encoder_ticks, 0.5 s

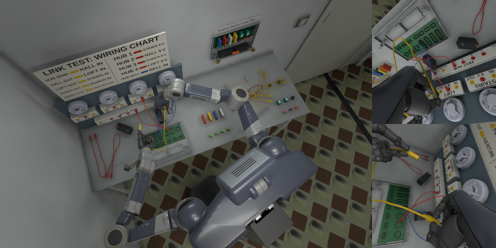R joints 11 90 -70 60 78 -80 2, 598 4 318, -12 -12 -99, 70 70 -17, 0, tips 17 35 106, 18 55 109, 7 45 62, -10 43 56, -22 42 50. L joints 66 93 -97 115 57 -35 -120, 566 188 323, 97 -26 0, 7 26 96, 0, tips 15 -39 125, 16 -56 126, 6 -45 63, -10 -43 56, -22 -41 52. Torso joints 690. Base. Camera 87 203 1474, 30 -19 -93, -60 -80 -3
2175,3066,1252,2730,2939,1142,2074,0,17,35,106,18,55,109,7,45,62,-10,43,56,-22,42,50,2798,3101,946,3352,2692,1653,686,0,15,-39,125,16,-56,126,6,-45,63,-10,-43,56,-22,-41,52,690,0,0,2048

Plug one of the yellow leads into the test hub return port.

2176,3067,1252,2734,2939,1142,2077,1,19,48,98,22,43,101,7,45,62,-11,43,55,-21,41,51,2801,3101,947,3355,2691,1653,686,0,16,-48,122,18,-45,123,6,-45,63,-10,-43,56,-21,-41,52,690,16,31,1891
